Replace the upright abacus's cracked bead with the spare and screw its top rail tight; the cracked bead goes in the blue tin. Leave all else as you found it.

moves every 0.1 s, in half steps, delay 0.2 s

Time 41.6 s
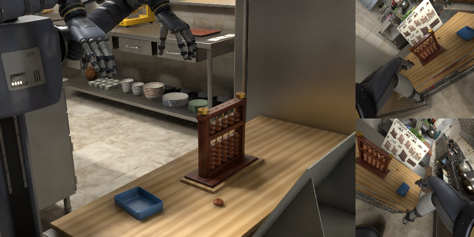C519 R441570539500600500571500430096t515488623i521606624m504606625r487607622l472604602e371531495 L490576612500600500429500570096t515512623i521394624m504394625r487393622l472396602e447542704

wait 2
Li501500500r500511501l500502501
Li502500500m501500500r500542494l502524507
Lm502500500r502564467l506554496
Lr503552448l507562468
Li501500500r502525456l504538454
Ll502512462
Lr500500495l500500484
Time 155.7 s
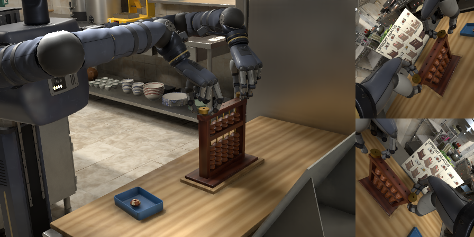C519 R508597534499600500595501470035t515522624i524572625m506571625r490540560l479540554e432548480 L538597568500600501462499593034t515477624i524428625m506428625r490460560l479460555e499561663

R500500500502406498500 L500500498500410500500r500500502l500500502
R502500500502408498500r500500502 L502502498500410500500r500500502
R502500500502408498500r500500501l500500502 L502502498502410500500
R502498500502406498500e533576527 L500500498502408500500e515476421
R502498500502402500500t500503500i500498500m500498500e550580546 L500500500502404500500t500498501i500504500m500502501e511472414
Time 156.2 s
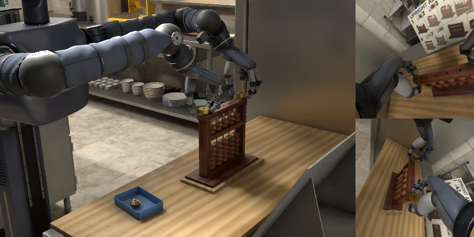C519 R508597534499600499584501554035t515522624i524572625m506572625r490540565l478540558e426557471 L538597568500600500406500533035t515478624i524428625m506428625r490460565l478460559e501556656

R500502498500398500500t500511500i500489500m500489500l501499501 L500500500502398502500t500489501i500512500m500511501e505466408
R502502500500396500500t499511500 L500502498502398502500t500489500i500512500m500511500e497456402
R500500502500424500500t500504500i500495500m500496500 L498498500502426500500t500496499i500502499m500502499e492458428
R498500500500462500500t500500499i499502499m500501499r500500499l500500499 L498498500502462500500t501493497i499500499m500500498r500500498l501500499e493474460
Rt501508497i499501499m500500498r500500497l500500498 Lt503487495i499502498m500502497r500500497l500500497
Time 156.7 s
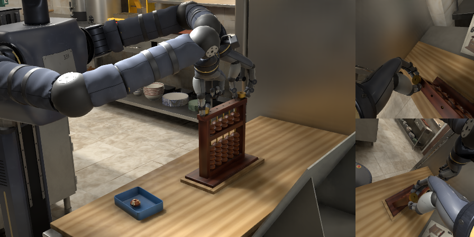C519 R509597534500600501508499600022t515529624i524565626m506566626r490540566l479539560e439569485 L538597567500600500416500446022t514473625i524437626m506436626r490460566l478460559e504548634

R498500498498498500500t501513496i499498499m500496498l501500497 L498498500500496502500t503484496i499505499m500505498l501500497
Ri499496499m500495498r500500497 Lt503487496i499506498r500500497
R500498502t501512497i499493499m500491498r500500497l501501497 L500498502500500500500t503486497i499508498m499506498r500500497l501499498
Rr500500497 Ll500500498
R498498500500504498500t501508498i500495499m500493498r500500497l500500498 L500498500500506500500r500500497l500500498
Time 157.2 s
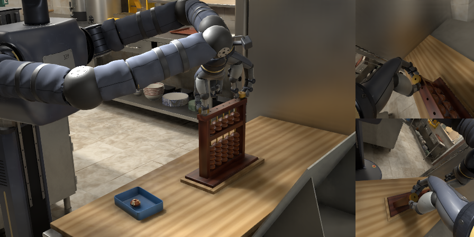C519 R508597534500600500491499600021t515531623i524566625m506568625r490540564l479539557e442568490 L538597567500600500426500433021t514471624i524436625m506435624r490460563l479460557e503545629

R500500500500542498500t501508498i500496499m500495498r500500497l500500498 L500498502500542500500l500500498e493476532
R500500500498586500500l500500498 L500498502500584500500r500499497l500499498e491474574
R496498500500604500500t501509498r500501497l500501498 L496498504500600500500
R496500500500602498500t501510497i499495499m500493498l500501498 L498498504498600500500t499486496r500499498l500499498
R500500500502598498500t502511496i499494498m500492497 L500498502498598500500
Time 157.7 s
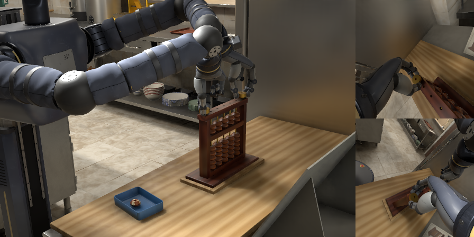C519 R509597534500600500512500599021t515530624i524565625m506567625r490540559l479539554e436569482 L538597567500600501413500450020t516471624i524436625m505436624r490460559l479460553e502542637

R500500500502596500500t503512496r499501499l500501499 L500498502500596500500
R498498498500596500500i498494498e492476492 L500498502500592500500m501504499r499499499
R498498498500594500500t502512497r499501499l500501499 L500498502498590500500
R500498500500592498500t501511497i498493498r500502499 L500498502498590500500
R500498500500590500500 L502500502498590500500
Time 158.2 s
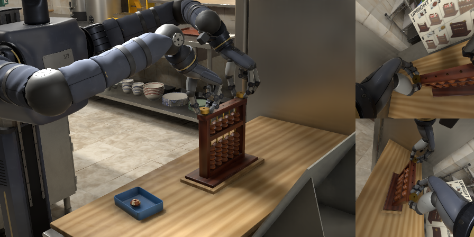C519 R508597534499600500591501541020t516531623i524566625m507567625r490541557l478541551e428565472 L538597568500600501411499546020t517471624i524436625m506436624r490459557l478459551e499548658

R500498498500588500500e535468543 L502498502498588500500
R500498498500588500500t500510497m499493498 L502498500498588500500t498487496m500505498r500499499
R500498498498594500500t499507498i499495499m500495499 L504498500500592500500e521558463
R500500500500600502500t499508498e549472574 L504498500500600500500
R498500500500606502500t499507498m500496499e543436591 L502500502500606502500
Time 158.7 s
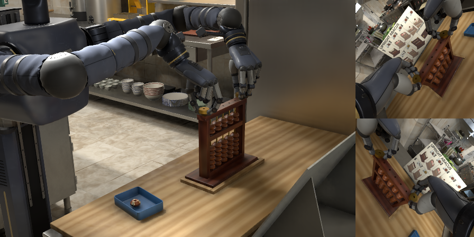C519 R508597535500600501592500460020t517531624i524566625m506566625r490543556l478542551e435558481 L538597568500600501473499596020t516470624i525435625m507436625r490458556l478459551e499557663

R498500500498606502500t500507498i499496499m500497499e533424597 L500500502500606502500t498490497i498508498
R498498498498576500500t500503500i500499500m500499500 L500498502498576502500t499497499i499503499m500502499e514512427
R498498498500532500500t500499500i500501500m500501500 Lt501501500i500499500m500501500
R498500498500470500500t500499500i500502500m500503500 L500500500502472500500t501503500i500498500m500499500
R498500500500418500500t500498499i500504500m500504500e464488435 L498500500502420500500t500504500i500498500m500498500
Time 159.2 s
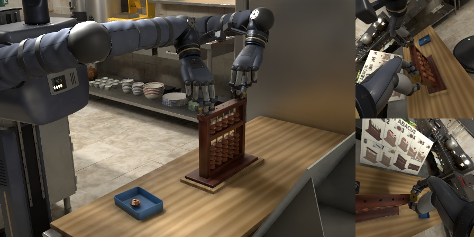C519 R509597535500600500531500405021t516529624i524566625m506565625r490543556l478542551e444546502 L538597568500600500553500585020t515470624i524434626m507435625r490457556l478459551e505564644

R496498500500396500500t500497500i500504500m500505500 L496498502500400500500t500504500i500497500m500496500
R496498500500396500500 L496498502498398500500t500505501i500496500m500494500r500501502l501502502e477482577
R498500500502400500500t500497500r500499502l500499501e449514424 L498500498498402500500i499497500r500502506l500502505
R500500500502404500500t499498500i500501500m500501500r500496504l501498505 L498500498500408500500t499503500m500498500r500501505l501502505
R500498500502406498500t499498500i500501500r500499505l500499504 L498498498500410500500r500501503l500501503
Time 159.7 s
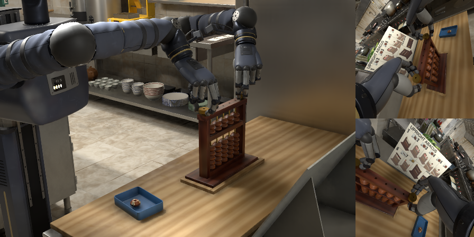C519 R508597534500600500579500438031t516525624i524570625m506571625r490543556l478542551e436545487 L538597568500600501496499600030t516475624i525429626m507430625r490458556l478459551e501563659

R500500500502406498500r500499503l501498504e460526449 L498500498498410500500r500500502l500500502
R500500500502406498500i500501500r500501504l500499504 L498500498500412500500r500500502l500500502e507498482
R500498500502408498500l501499504 L500500498500412500500r500500502
R500500500502410498500r500501503 L502500498500412500500r500500502l501500502
R502500500502410498500r500500502 L500498498500412500500r500500502
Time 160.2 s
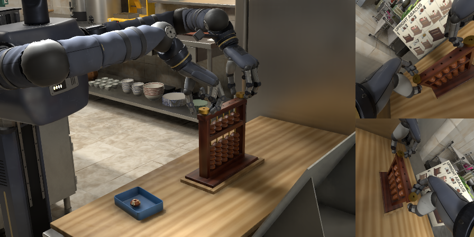C519 R508597534499600500598501520034t515522624i524571625m506571625r490541561l479539556e426551473 L538597568500600500423500564035t515478624i524428626m507428625r490459562l478461557e500558662

R502498500500408498500l500500501e531574521 L498500498502408500500r500500502l500500502e514468427
R502498500500402500500t500501500i500499500m500499500r500499502e548580544 L500502500502404500500t500499500i500503499m500501500r500501502l500500501
R502502498500396500500t500509500i500491500m500490500 L502500500502398500500t500491500i500511499m500510500e509476406
R502502500500392500500t500511500i500489500m500489500 L500502498502394502500t500489500i500512500m500512500e499458400
R500500502500416500500t500505500i500494500m500495500 L498500498502418502500t500492500i500507500m500508500e491454420
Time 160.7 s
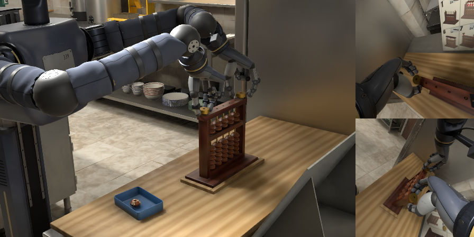C519 R508597534500600500548500588034t515522624i524572625m506571625r490541565l479539559e432568476 L538597568500600499401500484035t515478624i524428626m507428625r490459565l478461560e504553645

R498500500500456500500t500500499i499502499m500501498r500500499l500500499 L498498502502456500500t501498499i500497500m500497499r500500499e492470454
R498500498498518500500t501507497i499501499m500500498r500500497l501500498 L498498502502516502500t503491497i499498499m499499498r500500497l501500498e492474512
R498500498498574500500t501512496i499498499m500497498l501500497 L500500500500572502500t503486495i499502498m499502497
R496498500498602498500i499496499r500500497 L498498502500598500500t502487496r500500497l501499497
R498498502500604498500t501510497i499492498m500491497r500500497l501500497 L498498504500600500500t501486496i499507498m500506498r500500497l501500497
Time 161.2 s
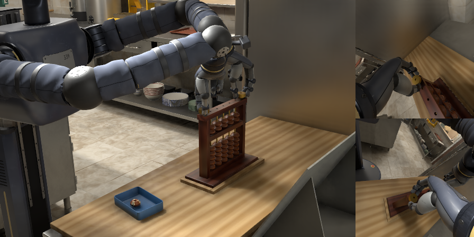C519 R509597534500600500499500600024t515528624i523567625m506567625r490541565l479539559e440568487 L538597568500600500421500439024t514473624i524435625m507434625r490460565l479461559e503544631

R500498502502600498500t502509498 L500498504500598500500t499487497r500500497
R500498500502598500500r500500497l500500498 L500498502500596500500m500506499r500500497l500500498
R498498500500596500500t502510498m499492498r500500497l500500498 L500498502500594500500r500500497l500500498
R498500500500596498500l500500498 L502498504498594502500t498487496l500500498e486526561
R498498500500596498500r500501497l500501498 L502498504498594502500
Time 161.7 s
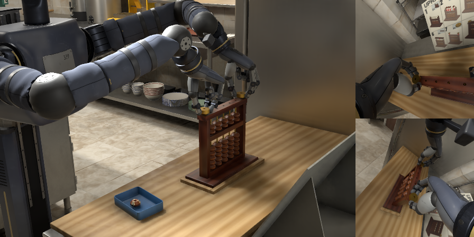C519 R508597534499600500579501561021t515531623i524566625m507567625r491540561l479539555e428567472 L538597568500600501403500524020t517471624i523435625m506435624r490460561l479461555e500549654

R498498500500594498500 L502498502498594500500r500499498l500499498
R500500500500592498500 L502498502498592500500
R500500498500592500500t500510497r499501499l500501499 L502498502498590500500
R500498498498594500500t499506499i499495499m500496499 L504498502498594500500t497488496r499499499l500499499e517542469
R500500500498598500500t498506498r499501499l500501499e549474574 L504498502500598500500e524550449
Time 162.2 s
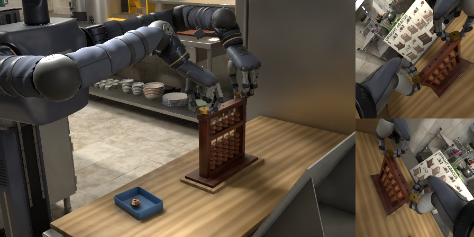C519 R508597535500600501598500478021t517531624i524566625m506566625r491541557l479540552e432558477 L538597568500600501455499589020t517470624i523435625m506435625r490460557l479460552e499556663

R500500500498604502500r500501499l500501499e543442589 L504498502500602500500
R500500498500606502500t499506498i499496499m500497499e535432595 L502498500498606502500t497490497i499507498r500499500l500499500
R498498498498578500500t500503500i500498500m500499500 L502498500498580502500t499496499i500503499m500503499
R498498498498538500500t501500500i500501500m500501500r500499501l500499501 L502498500498538502500t501501500i500499500m500500499r500501500l500501500
R498498498500476500500t501499500i500502500m500502500e486474486 L500498500500478500500t501502500i500498500m500499500r500501500l500501500
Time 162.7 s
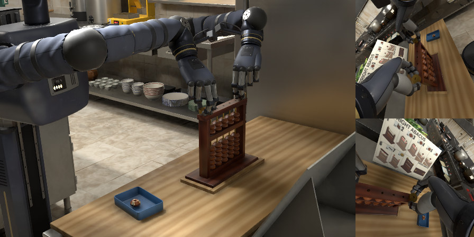C519 R509597535500600501549501413021t516529624i524566625m506565625r490542556l478541551e443547498 L538597568501600501534499594020t516469624i524434625m506434625r490459557l478459551e504564648

R498500498500420500500t501498500i500504500m500504500 L498498500502424500500t500503500i500497500m500497500
R496500500500398500500t500497500i500505500m500505500 L496496502500402500500t500504500i500496500m500496500
R496500500502396500500i500503500 L498498500498400498500m500497500e477484577
R498500498502400500500t499497500r500500502l501500502 L500500498498404500500m500498500
R500498500500404498500t499497500i500501500m500501500r500499504 L498500498498408500500t500502500m500499500r500500502l501500502
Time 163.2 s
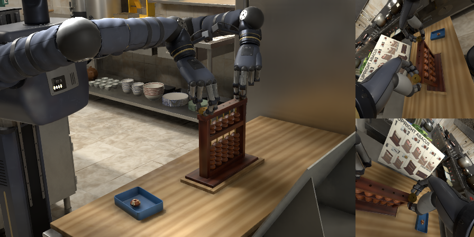C519 R508597534500600500566500424029t517526624i524570625m506569625r490541557l478540552e439543492 L538597568500600501516499599028t516473624i524430625m506430625r490459557l478459551e502564655

R500498502500406498500l501499505e456524439 L498500498500410500500t499503500r500499505l501502503
R498500502502406498500t499499500r500499506l500499503 L498498498500410500500r500500505l501501505
R500498500502406498500t499499500 L498498498500412500500l500501503e507494480
R500500498502408498500r500500504l500500502 L500500498500412500500r500500502l500500502
R502498498502410498500 L502502498500412500500r500500502l500500502
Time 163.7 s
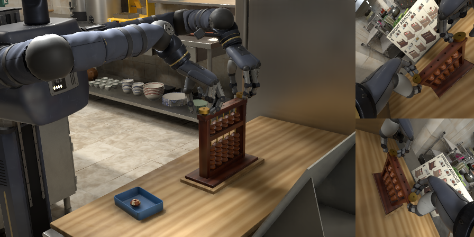C519 R508597534499600499600501503034t516522624i524572625m506571625r490540561l479539556e428549475 L538597568500600501435499576033t516477624i524429625m506429625r490459561l478461555e499558663

R502498500502412500500 L500500498500412498500r500500502
R502498500502410500500r500500501l500500502e531574521 L498500500502410500500r500500502l501500502e514470429
R502500500500404498500t500501500l501500502e547584542 L500500500502406502500r500500503l501500502
R502504498500398498500t500509500i500491500m500491500 L502500498502400500500t500492500i500509500m500508500e509476408
R502502500500392500500t500512500i500489500m500488500 L500502498502394502500t500490500i500511500m500511500e501462400
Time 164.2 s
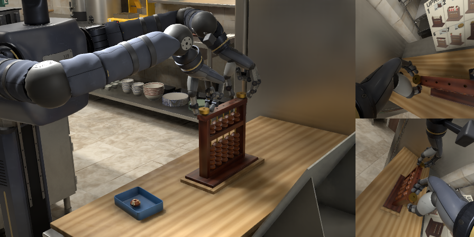C519 R508597534499600500571501570035t515522624i524572625m506571625r490540565l478539558e429564473 L538597568500600500401500513034t515478624i524429625m506429625r490459564l478461558e503555650

R500498502500412500500t500508500i500491500m500492500 L498498500502414502500t500490500i500511500m500510500e493454416
R498498502500452500500t500500499i499501499m500501499r500500499l500500499 L498498502502452500500t500503500i500505500m500501500e492468450
R498500498498512500500t501507497i499501499m500500498r500500497l500500498 L498498500502508500500t502496499i499501499m500501499r500500499e492474504
R498500498498570500500t501513495i499498498m500497497l500500497 L498500500500568502500t502489497i499503498m500503498r500500497l500500498e494482558
R496498498498600498500t501511497m500496498r500500497 L496498500500598502500t502485496i499504498m500505498
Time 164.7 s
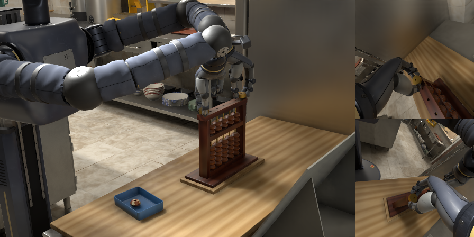C519 R509597534500600501491499600022t515528625i524565626m506565626r490540566l479539559e442568490 L538597568500600500425500433022t514474625i525438626m506437626r490459566l479461559e503546630

R496498500500602498500i499495499m500495498r500500497l501500498 L496498502500600500500t501488497i499504499m500504498r500500497l501500497
R498498502502600498500m500494498r500500497l501501498 L498498502500598500500t500487497i499506498m500505498r500500497
R500498502502598500500t502510497i499492498m500491497r500500497l501501498 L500498504500596500500t499486497i498508498m500506498l501499497
R498498502500596500500t502511497m500492498r500500497l500500498e486476486 L500498504498594500500r500500497
R498498502500594498500l500500498 L500498504498592500500t498487496r500500497l500500498
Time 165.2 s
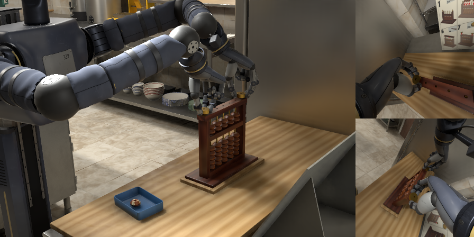C519 R508597534500600500566500575021t515531623i524567625m506567625r490540561l479540556e429568474 L538597568500600501400500506020t517472624i524436625m506436625r490459562l479461557e501547649

R500498500500594498500r500501497l500500498 L500498504498592500500l500500498
R500498500500594500500 L502500502498592502500m500507497r500499497l500500498
R500498500500592500500l500501498 L504498502500590502500
R500498500500592500500 L504498502500590500500
R500498500500594500500t500509498i499494499m500495498r499501499e546476562 L504498502498594500500t498487496r499499498l500499499e515546475
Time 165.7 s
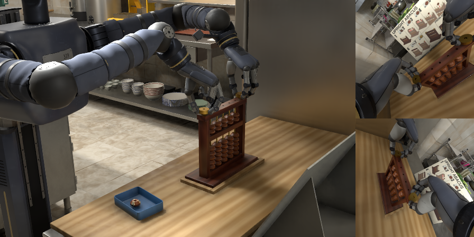C519 R508597534500600500600500497020t516531623i524566625m506565625r491541558l479540553e430561475 L537597568500600501440499580020t517471624i524436626m506436625r490459559l479460553e498554663

R500498500500596502500t499507498i499495499m500496498l500501499e547472572 L504498502498596502500e524552453
R500498502500602502500m500496499r499501499e543442585 L504498502500600502500
R500500500498608502500t499507498i499496499m500497499e535420597 L502498502500606502500t497489497i499508498m500506498r500499499l500499499
R498498498498584500500t500504500i500498500m500499500e525446577 L502498502498584502500t499495499i500504499m500503499
R498498498498544500500t501500500i500501500m500501500l500499500 L502498502498546502500t500501500i500499500m500501500r500500501l500500501
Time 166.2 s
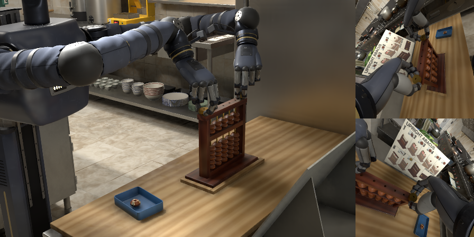C519 R509597535500600501560501420021t516529624i524566625m506565625r490542556l478542551e441552492 L538597568500600501523499597020t517471624i524436626m506436625r490458556l478459551e503564653

R498498498500516500500t501499500i500502500m500502500r500500501 Lt501502500i499498500m500499500r500501501l500501501
Rt501499499i500504500m500504500 L500498500502504500500t500504500i499498500m500498500
Rt500498499i500505500m500505500 Lt500504500i500497499m500497499
Lt500505500i500494499m500495499r500500502l501501502
Lt499504500l501502503
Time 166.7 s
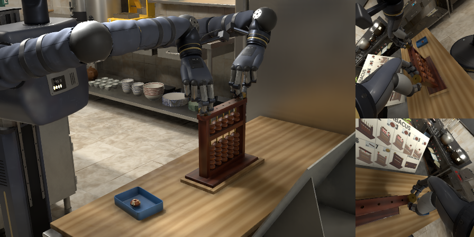C519 R508597534500600500522500403027t516526624i524567625m506567625r490542557l478541551e445546503 L538597568500600500560500580025t516473624i524433626m506433626r490458557l478459552e505564643

R500500500500492500500t500499500m500501500r500499501l501500501 L498500500500494500500i500497500m500497500r500501506l501501505
R500500500500452500500t500498500m500501500r500499504e477472469 L498500500500454500500r500501504
R500500500500410500500t499498501l501499505 L498500500500414500500i500501500l500500503
R496498500500392500500m500501500l500499504 L496498502498398500500r500500502
R496498500502392500500r500501504l501498504 L494498500498398500500r500500502l500500502
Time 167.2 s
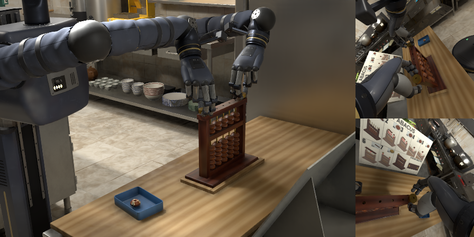C519 R509597534500600500537500407032t516524624i524571625m506571625r490541558l478541552e443544500 L539597568500600501548499588035t515478624i524427625m506428625r490459562l479461556e505564646

R498500498502398500500l500499504 L498500498498402500500r500500502
R500500498502402500500r500501503l501499504e452526430 L500500498500406498500r500500502l501500502e485472533
R500500498502404498500r500500502l500500502 L500500498500410500500r500500502
R498498498502406498500l500500501 L498498498498412500500
R498500498500408500500r500499501 L498500498500412500500e509498476
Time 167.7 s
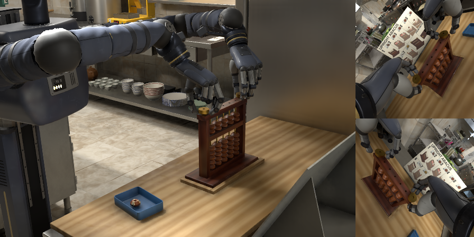C519 R508597534499600500597501477034t515522624i524571625m506572625r490542564l479539558e431547479 L538597568500600501459499591035t515478624i524428625m506428625r490460565l478461559e499561663

R502500498502410500500r500499501 L500500498500412500500
R504502498502410500500 L500502500500414500500
R504500498502410498500 L500500500502414500500
R502498500500406498500e539578533 L500500498502410500500e513468425
R500500500500400500500t500505500i500497500m500497500e556576556 L500500498502404500500t500497500i500504500m500504500
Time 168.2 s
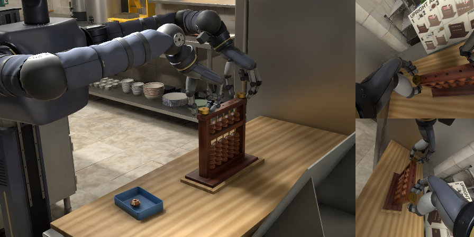C519 R508597534499600499581501559034t515522624i524571625m506572625r490540566l478539559e427558472 L538597568500600499406500533035t515478624i524428625m506428625r490460566l479461560e501558656

R500506498500394502500t500512500i500489500m500489500 L500500498502398502500t500489500i500511500m500511500e507470406
R500502500500394500500i500489500m500489500 L498502498502400502500i500511500m500511500e497454406
R500498502500426500500t500501500i499500500m500501500 L498500500502430500500t500491500i500505500m500505500e492454432
R498500500498474500500t501504498i498501499m500502499r500500499l501501499 L498498502t501500500m500501500e491466472
R498500498498538500500t501511495i498499498m500500497r500500497l501501497 L498498502502532502500t502493498i499502499m500503498r500500499l500500499e493478528
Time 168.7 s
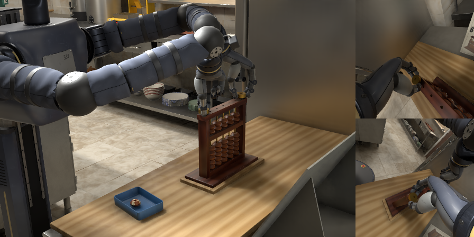C519 R509597534500600501500499600021t515529625i525566626m506565626r490540566l478539559e440569487 L538597567500600499415500447022t515473624i524436625m506436626r490460566l479461560e504549634

R498500498498588500500t501513495i499495498m500496497 L500500502500584502500t502487496i499506498m500506497r500500497l500500497
R498498500500606500500t501513496i499491498m500492498r500500497 L498500502500602500500t502483495i499508498m500508497l501500497
R498498504500606498500t501510497i499490498r500500497l500500498 L498498502500600500500r500500497
R500498502500600498500l500500498e456474453 L500498502500596500500t500484495i499509497r500500497l501499497
R500498500502596498500t502512497i499492498r500500497l500501498 L500500502498592500500i498509497
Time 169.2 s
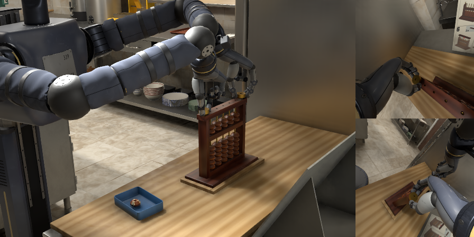C519 R508597534499600499529501596021t515532623i524568625m506568624r490540563l479540557e434571479 L538597568500600500404500472021t516472624i524437625m506437625r490460564l479461558e502546643

R498498500502594500500i499493498m500494498r500501497l501501498 L500500502498590500500t499485495r500500497
R498498502502592500500e502474504 L500498502498590500500t498485496r500500497l500500498
R500498502500594500500r500501497l500501498 L500498502498590500500e491522534
R500498502500594500500 L502498502500590500500r500499497l500500498
R500498502500594500500 L502498504500590500500
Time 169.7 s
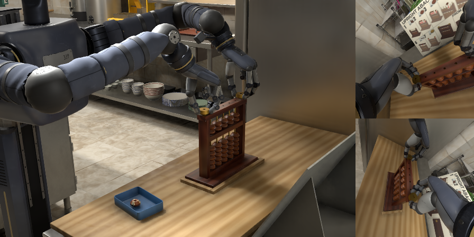C519 R508597534500600500596500528021t515531624i524566625m507566625r490541559l479541553e428563472 L538597568500600500422500562020t517471624i524436625m506437625r490460560l479460554e499553661

R500498500500596500500 L502498502498590502500e513540482
R502498500500600500500r500501499l500500499 L504498502498594502500m500508497r499499499l500499499e519554463
R500500500500604500500e549462580 L504500502498600502500
R500500502500610502500e541426597 L502500502500608500500
R500498500498608502500t501510498i499495499m499496499e535434599 L502498502500604500500t499489497i499507498m500506497r500499499
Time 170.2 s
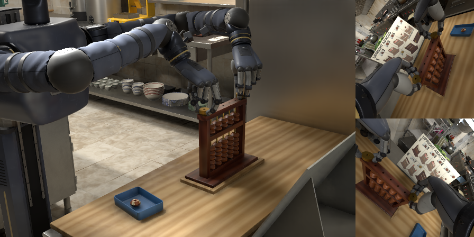C519 R508597534500600501587500450021t515530624i524566625m507566625r490542557l478542552e438557485 L538597568500600501485499599020t516471624i524436625m506436626r490459557l479460552e501562659

R500498498498574500500t500503499i500498499m500499499 L502498502498572502500t499496499i500503499m500502499r501500500
R500498498500526500500t500499500i500501500m500501500 L502498500500528502500t500501500i500499500m499500500
R498498498500462500500t500498500i500503500m501503500e483490471 L500500500502466500500t500503500i500498500m500499500r500501500
R498500498500410500500t500498499i500504500m500504500 L498500502502416500500t500504500i499498500m500498500
R496500500500392500500t500497499i500505500m500505500e451496412 L498498504500396500500t500504500i499496500m500496500
